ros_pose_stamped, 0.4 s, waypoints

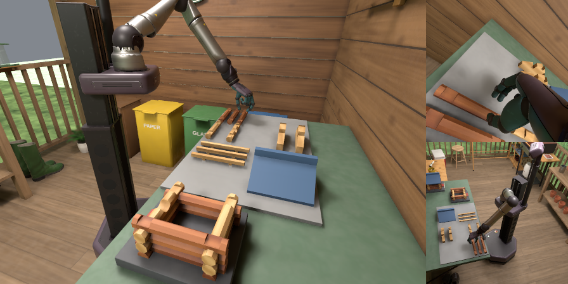R 568 117 81, 0 -1 -100, 89 -45 0, 31, tips 15 24 124, 24 70 125, 6 70 125, -10 40 66, -22 39 60. Base. Camera 305 -966 438, 9 89 -45, 100 -9 2
pose: {position: {x: 0.5685, y: 0.1170, z: 0.0809}, orientation: {x: 0.850, y: 0.526, z: -0.003, w: 0.002}}
gripper: {position: 0.0307}
thumb: {thumb_x: 0.0150, thumb_y: 0.0241, thumb_z: 0.1243}
index: {index_x: 0.0235, index_y: 0.0699, index_z: 0.1249}
middle: {middle_x: 0.0063, middle_y: 0.0696, middle_z: 0.1251}
ring: {ring_x: -0.0100, ring_y: 0.0404, ring_z: 0.0661}
little: {little_x: -0.0215, little_y: 0.0393, little_z: 0.0596}
base: {forward: 0.0000, left: 0.0000, turn_left: 0.000}

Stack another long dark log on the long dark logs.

pose: {position: {x: 0.5709, y: 0.1387, z: 0.0731}, orientation: {x: 0.836, y: 0.548, z: 0.001, w: 0.002}}
gripper: {position: 0.0304}
thumb: {thumb_x: 0.0151, thumb_y: 0.0248, thumb_z: 0.1242}
index: {index_x: 0.0235, index_y: 0.0700, index_z: 0.1249}
middle: {middle_x: 0.0063, middle_y: 0.0697, middle_z: 0.1250}
ring: {ring_x: -0.0101, ring_y: 0.0401, ring_z: 0.0657}
little: {little_x: -0.0213, little_y: 0.0393, little_z: 0.0597}
base: {forward: 0.0000, left: 0.0002, turn_left: 0.000}
